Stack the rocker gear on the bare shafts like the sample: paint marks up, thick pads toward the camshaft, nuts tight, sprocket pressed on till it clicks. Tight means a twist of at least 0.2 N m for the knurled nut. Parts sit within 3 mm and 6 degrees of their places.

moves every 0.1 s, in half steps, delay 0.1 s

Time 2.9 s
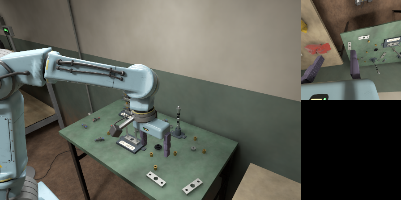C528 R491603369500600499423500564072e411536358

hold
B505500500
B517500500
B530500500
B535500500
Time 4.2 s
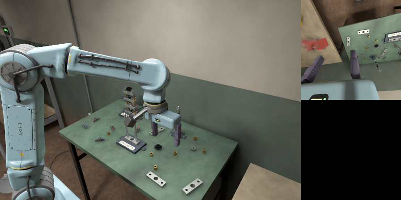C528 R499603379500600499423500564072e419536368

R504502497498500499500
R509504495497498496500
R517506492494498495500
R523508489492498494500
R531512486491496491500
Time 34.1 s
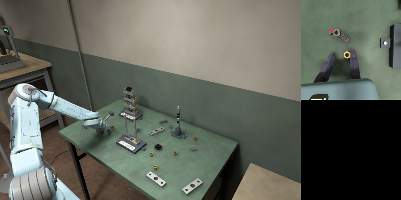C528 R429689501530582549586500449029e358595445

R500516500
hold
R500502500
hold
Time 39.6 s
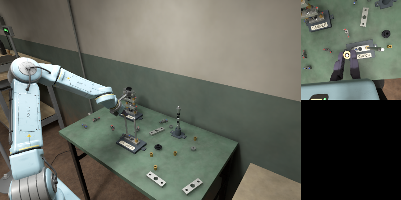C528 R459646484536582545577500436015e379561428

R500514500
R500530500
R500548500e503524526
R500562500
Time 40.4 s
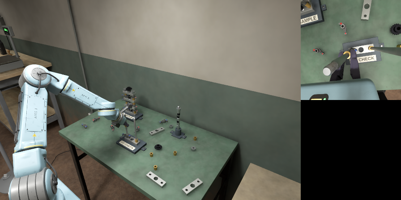C528 R459668484536582544577500437015e381574440

R500552500
R500542500
R500530500
R500520500
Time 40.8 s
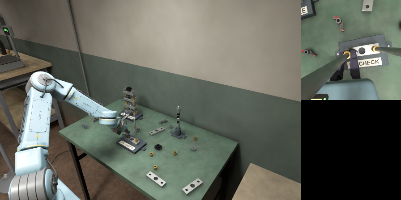C528 R459678484536582545577500437015e380582446

R500510500
hold
hold
R502502496497500501540
R504500495497500501540e499504502
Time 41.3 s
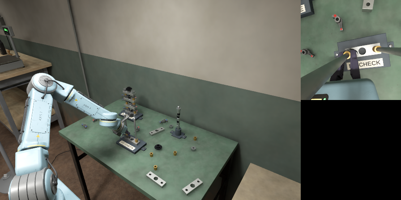C528 R459678484537582545577500437015e380583446

R505498498500500500540e497504501
R501496498500500500540
R493484490500500500533
R484470482
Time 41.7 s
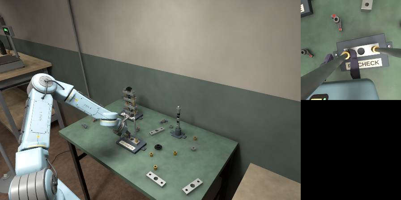C528 R460678483536582544577500436060e380582445

R463458465500494500500
R442454453500488500500
R416468452500476500500
R399488466500462500500
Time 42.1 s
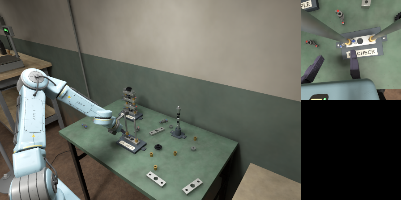C528 R450669475533582547581500442072e371572436

R392502505500452500500e444494474
R396510542498448499500
R410514570498444499500
R426510582500444500500
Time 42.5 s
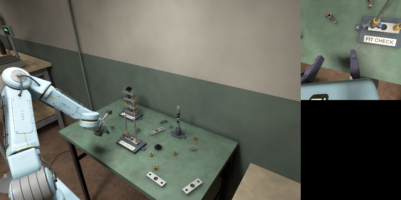C528 R427669478515582555597500475072e362572432

R436508589502442501500e510522522
R441508589500442500500e515528529
R445510589500442500500e521530534
R449508591500442500500e529534538
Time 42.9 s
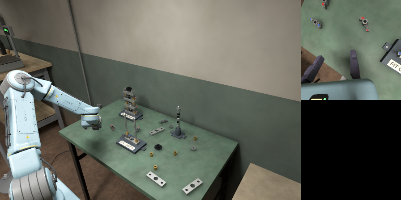C528 R414671497490582556598500518072e365577438

R456510594500442500500e535542543
R461508597502442501500e542548546
R469508594502448501500e549552547
R476508593500452500500e553560547
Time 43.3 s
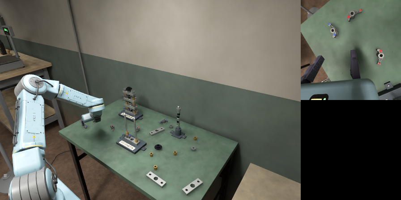C528 R404673518467582547582500557072e373588447

R485508588500458500500e556564546
R491510580502466501500e556564542
R494510574502472501500
R496514569502476501500
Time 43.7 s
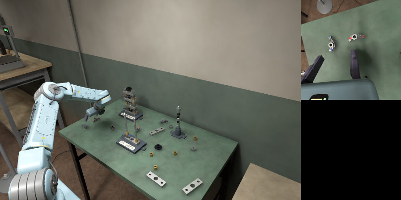C528 R401676536455582535562500579072e385602456

R500518562500482500500
R500522553499488502500
R500526538
R501524521
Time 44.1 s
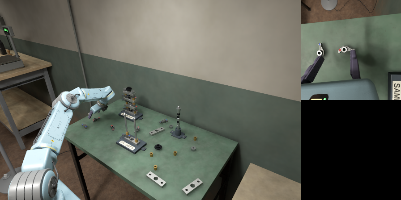C528 R401680549451582528551501586072e397617461

R500514509
R502508505502500501500
hold
R500500500
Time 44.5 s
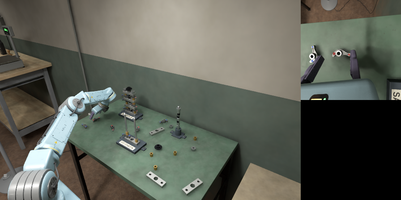C528 R401683551450582529551500586072e399620462

hold
hold
R500514496501502498500
R501526494
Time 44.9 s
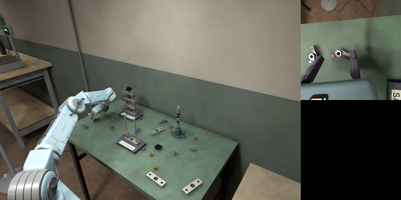C528 R401683550451582529551500586072e397620462

R500530496
R501530498
R500524500
R500516500
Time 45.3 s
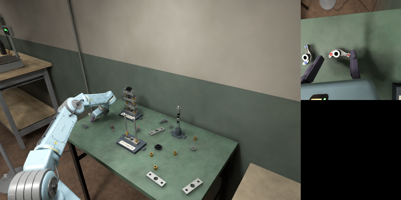C528 R401689549451582530552500586072e397623462

R502508501
R500502500
hold
hold
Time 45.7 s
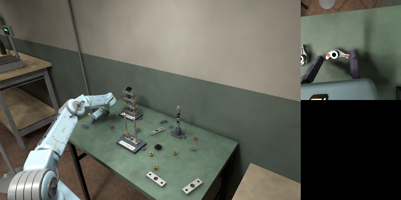C528 R401691549451582530552500586072e397623462

R500500500500500500460
R500500500500500500460
R500500500500500500460
R500500500500500500460
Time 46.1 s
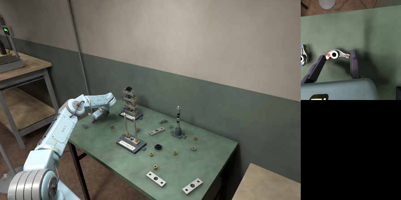C528 R401691549451582530552500586059e397623462

R500500500500500500490
R500500500500500500490
R500496500500500500490
R502478496
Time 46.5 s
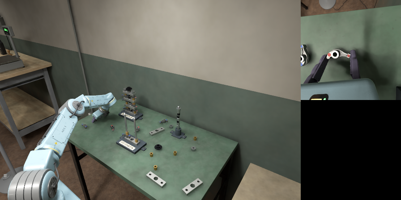C528 R401691549451582530552500586058e397623462

R502458490500502500500
R505452471500508500500
R508456455500512500500
R508458444498514499500
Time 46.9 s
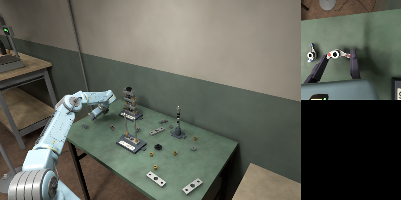C528 R402683545452582532555499583058e391610459

R513462435497520501500
R516464428499528502500e449422463
R519464423500532500500
R522464415498536499500
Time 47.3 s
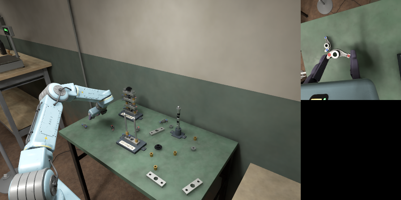C528 R405674531458582540569500573058e380593451

R529460405498544499500
R540458401497550501500
R546456402497554501500e464430441
R558454404500558500500e468436441
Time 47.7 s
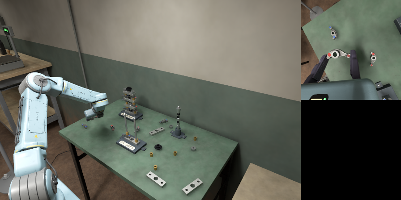C528 R412665510474582551589500545058e372575439

R566452407500560500500e478444443
R577452412497562501500
R581452417498562499500
R587454424500558500500e500462458
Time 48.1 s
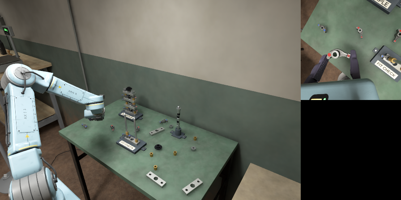C528 R426655490499582557600500502058e369564427

R593454429500556500500e506470468
R602454437500554500500e515476478
R607454442500552500500e522484490
R611456446500546500500e529490500
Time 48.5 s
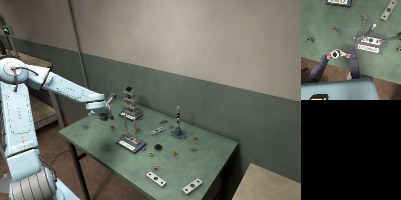C528 R446645474522582553592501461058e372558422

R609460452498540499500
R599470458498530499500
R582482466501520498500
R558500474501510498500
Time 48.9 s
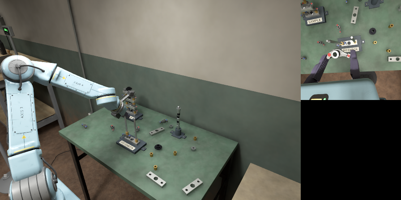C528 R468638464535582545579500439058e382557424

R535512486
R515512496
R507504499
hold
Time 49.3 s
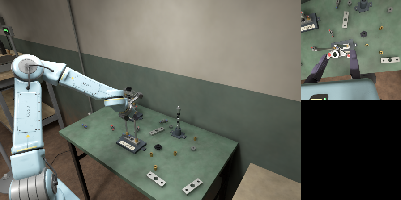C528 R475639461536582544577500437058e386558426

hold
hold
R499502502
R502502505
R503500508
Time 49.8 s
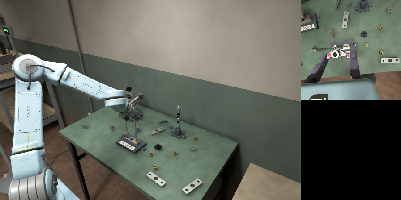C528 R476639462537582544577500437058e386558426

R504498511
R504500511
R504500511500502500500
R502498510
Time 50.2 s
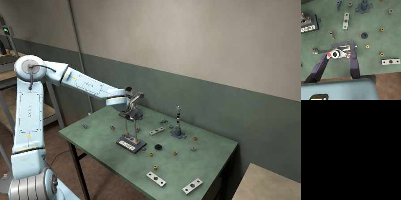C528 R476639464537582544577500436058e387559427

R502500510
R502502510e499508511
R502504510
R501506507
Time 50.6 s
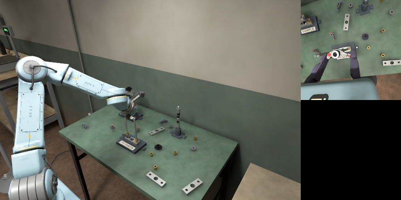C528 R477640466537582544577500436058e387561429

R503508504
R502508501
R500510500
R500510500
